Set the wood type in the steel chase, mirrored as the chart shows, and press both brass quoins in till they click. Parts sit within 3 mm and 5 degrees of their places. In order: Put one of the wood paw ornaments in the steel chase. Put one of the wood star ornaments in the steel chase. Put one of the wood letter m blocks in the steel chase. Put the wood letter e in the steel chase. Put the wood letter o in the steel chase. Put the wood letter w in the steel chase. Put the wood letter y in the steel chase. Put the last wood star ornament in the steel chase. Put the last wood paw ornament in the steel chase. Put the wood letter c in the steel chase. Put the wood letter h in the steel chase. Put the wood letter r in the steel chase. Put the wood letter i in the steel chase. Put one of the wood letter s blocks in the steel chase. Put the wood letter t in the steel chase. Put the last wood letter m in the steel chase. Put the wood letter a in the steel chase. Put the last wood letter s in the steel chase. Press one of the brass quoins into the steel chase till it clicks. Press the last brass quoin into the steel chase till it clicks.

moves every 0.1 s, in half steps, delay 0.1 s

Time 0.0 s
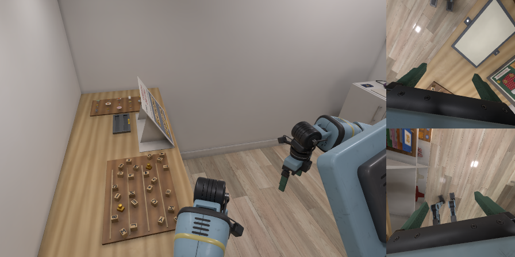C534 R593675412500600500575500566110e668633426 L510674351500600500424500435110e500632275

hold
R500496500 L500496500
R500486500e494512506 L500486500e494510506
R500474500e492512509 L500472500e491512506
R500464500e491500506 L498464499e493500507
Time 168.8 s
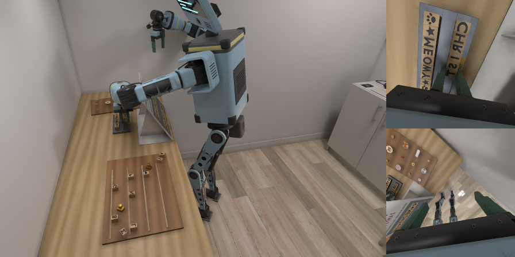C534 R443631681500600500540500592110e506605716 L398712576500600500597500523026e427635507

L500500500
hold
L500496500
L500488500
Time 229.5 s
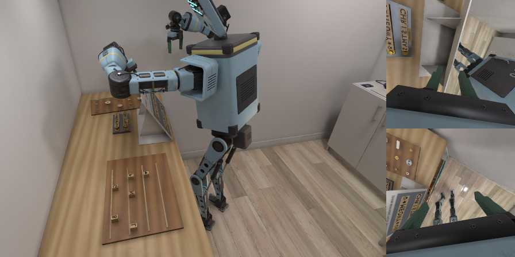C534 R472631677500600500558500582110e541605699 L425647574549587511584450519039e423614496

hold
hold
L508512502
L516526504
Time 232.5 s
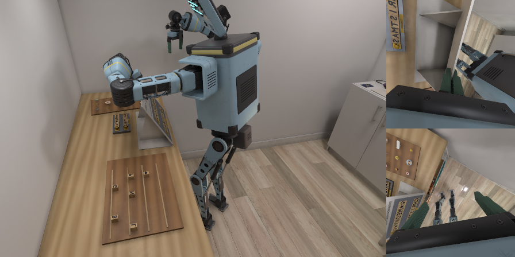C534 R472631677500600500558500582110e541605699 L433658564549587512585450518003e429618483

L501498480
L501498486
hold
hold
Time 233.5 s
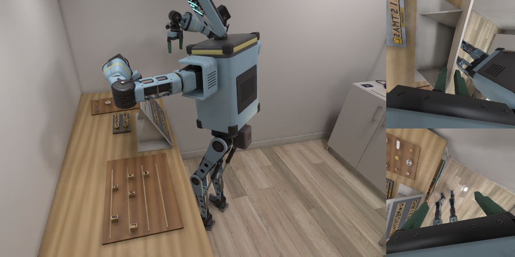C534 R472631677500600500558500582110e541605699 L433658560549587511585450518032e430618480

hold
hold
L500498500
L494488499
L486476497
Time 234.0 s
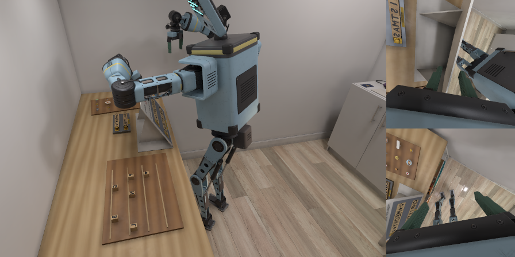C534 R472631677500600500558500582110e541605699 L432657560549587511585450518040e430618480

L479458495
L470444495
L468440494e493478511
L469442492
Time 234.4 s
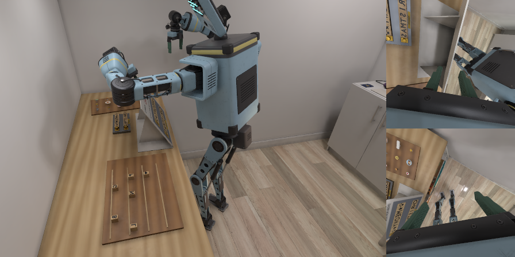C534 R472631677500600500558500582110e541605699 L426645559549587511585450518040e429614482

L475454494
L484468496
L492484498
hold
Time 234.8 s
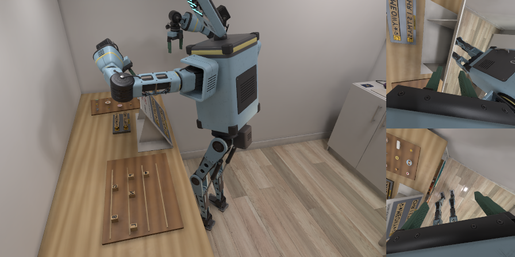C534 R472631677500600500558500582110e541605699 L423638558549587511585450518040e428612484

hold
hold
hold
hold
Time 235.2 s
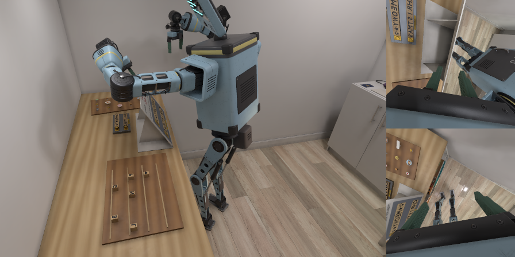C534 R472631677500600500558500582110e541605699 L422638558549587511585450518040e428612484

hold
hold
hold
hold
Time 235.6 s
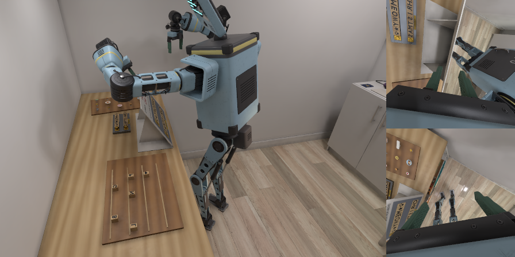C534 R472631677500600500558500582110e541605699 L422638558549587511585450518040e428612484

done
